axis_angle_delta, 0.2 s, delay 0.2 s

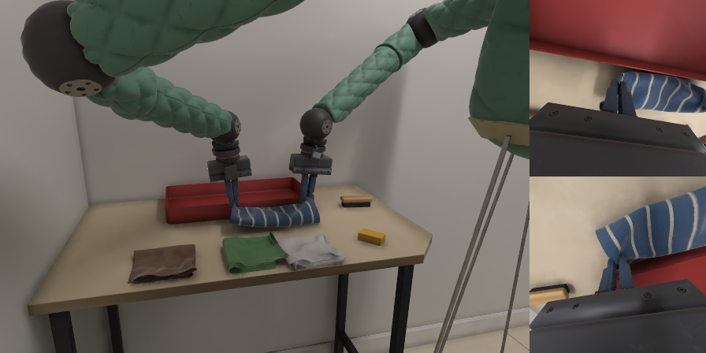R 635 -45 65, 5 9 -99, 47 88 10, 7. L 735 139 66, -5 -9 -99, -46 -88 10, 4. Base. Camera -55 697 417, 73 -62 -28, -65 -76 0

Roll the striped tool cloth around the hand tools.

right position: -0.8 0.4 1.1
left position: -0.8 0.5 1.0; rotation: -0.66 0.57 -0.49 0.1; gripper: 0.0
base: 0.0 0.0 0.0
